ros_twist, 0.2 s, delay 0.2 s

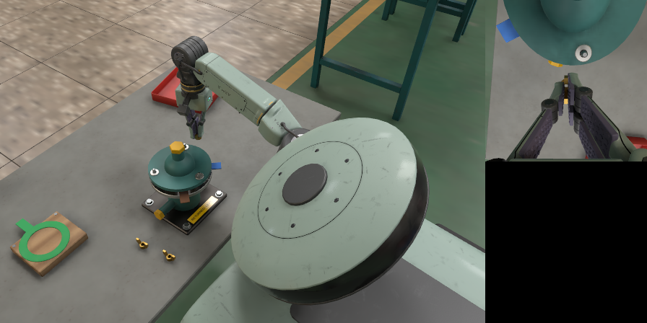R 711 -303 186, -1 0 -100, 91 42 0, 4. Base. Camera -16 302 1004, 48 -52 -71, -74 -67 0

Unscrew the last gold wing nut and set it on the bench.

twist: {linear: {x: -0.007, y: -0.127, z: -0.231}, angular: {x: 0.01, y: 0.00, z: 0.60}}
gripper: {position: 0.000}
cmd_vel: {linear: {x: 0.000, y: 0.000}, angular: {z: 0.00}}
